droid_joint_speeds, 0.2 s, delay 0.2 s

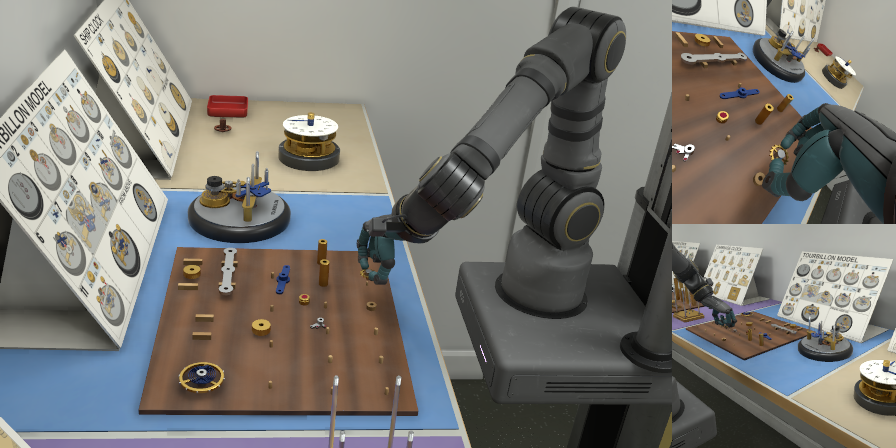R joints -21 0 22 120 -39 74 137, 369 132 908, 18 5 -98, 28 -96 0, 9, tips 14 23 91, 15 52 92, 6 37 57. Torso joints 435. Base. Camera 509 1034 1477, -9 -88 -47, -100 6 6

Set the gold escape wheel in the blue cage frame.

[0.36, 0.12, -0.37, -0.15, -0.14, -0.30, -0.43, 0.92, 0.000, 0.000, 0.000, 0.000, 0.000, 0.000, 0.000, 0.000, 0.000, 0.000, 0.000, 0.000, 0.00]
